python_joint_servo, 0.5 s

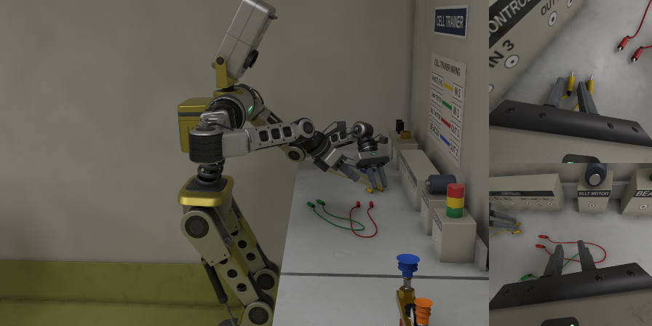R joints 96 90 -98 133 -114 47 33, 437 -286 154, 68 25 -69, 34 -94 0, 28. L joints 41 9 -29 81 -132 83 -33, 549 24 22, 25 -53 -81, -91 -42 0, 27. Torso joints 403. Base. Camera 353 -1710 600, -15 95 -27, 99 14 -5
right.servo_j([1.669, 1.563, -1.702, 2.317, -1.993, 0.822, 0.568])
right.gripper.move(0.028)
left.servo_j([0.714, 0.164, -0.514, 1.416, -2.303, 1.444, -0.572])
left.gripper.move(0.027)
torso.move(0.403)
base.move(0.000, 0.000, 0.000)

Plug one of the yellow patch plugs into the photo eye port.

left.servo_j([0.709, 0.160, -0.520, 1.403, -2.307, 1.427, -0.578])
left.gripper.move(0.000)
